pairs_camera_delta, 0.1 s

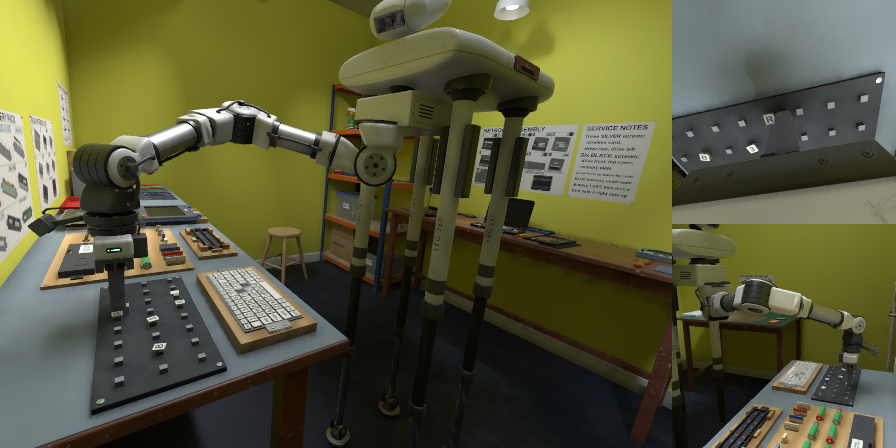R -364 130 509, -8 98 20, -58 -21 79, 0. Base. Camera 284, 8 -98 -21

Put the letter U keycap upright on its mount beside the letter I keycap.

position x=+5 y=-1 z=+3 grip=+24 | base forward=+0 left=+0 turn_left=+0.0
